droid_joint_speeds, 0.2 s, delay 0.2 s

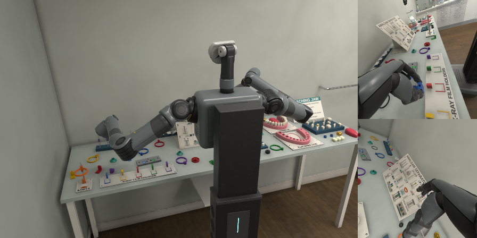R joints 18 61 -3 137 73 -84 13, 488 -202 1166, -1 1 -100, 77 64 -1, 96, tips 17 -13 122, 29 106 123, 6 107 125, -18 107 121. L joints -27 59 26 100 102 -93 -60, 305 499 961, -29 -12 -95, -55 83 6, 4, tips 16 -32 123, 25 -61 125, 6 -45 63, -13 -42 57. Torso joints 767. Base. Camera -1040 358 1754, 91 -11 -40, -14 -99 -4

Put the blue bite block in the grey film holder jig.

[0.07, -0.03, -0.09, -0.15, -0.01, 0.03, -0.08, 0.00, 0.000, 0.000, 0.000, 0.000, 0.000, 0.000, 0.000, 0.000, 0.000, 0.000, 0.000, 0.000, 0.09, 0.04, -0.09, -0.02, -0.02, 0.01, 0.07, 1.00, 0.005, -0.001, -0.002, 0.000, 0.000, 0.000, 0.000, 0.000, 0.000, -0.001, -0.006, -0.006, 0.000, -0.219, -0.009, 0.47]
